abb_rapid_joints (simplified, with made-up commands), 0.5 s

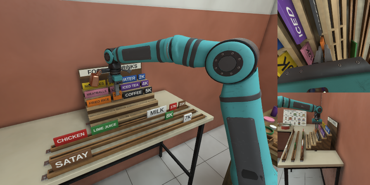R joints -39 14 83 0 82 -68, 640 469 130, 0 0 -100, -95 -30 0, 7. Base. Camera -137 458 463, 91 -15 -40, -17 -99 -2
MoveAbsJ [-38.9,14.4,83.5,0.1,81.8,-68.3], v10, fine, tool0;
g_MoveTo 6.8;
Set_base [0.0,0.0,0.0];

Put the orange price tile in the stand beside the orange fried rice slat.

MoveAbsJ [-38.9,14.5,85.2,0.1,80.0,-68.4], v40, fine, tool0;
g_MoveTo 20.8;
Set_base [-0.2,-0.2,0.0];
